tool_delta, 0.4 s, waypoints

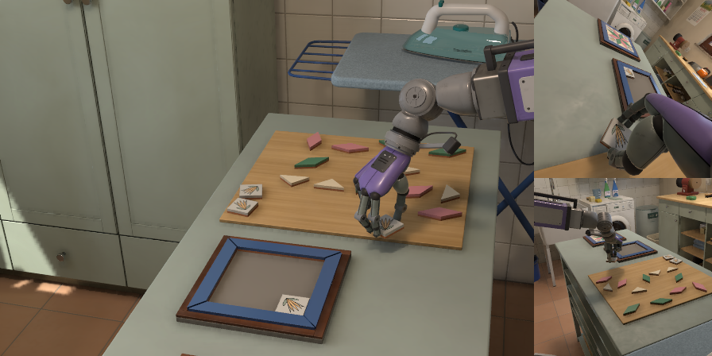R 181 757 1204, 6 100 4, -81 7 -58, 43, tips 15 16 122, 24 74 123, 6 74 122, -8 28 64, -17 31 56. Base. Camera 814, -2 48 88, 100 4 0

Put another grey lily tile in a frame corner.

R482595493506506561485t500510499i500495500m500495499r500500499l501500501 B500500500
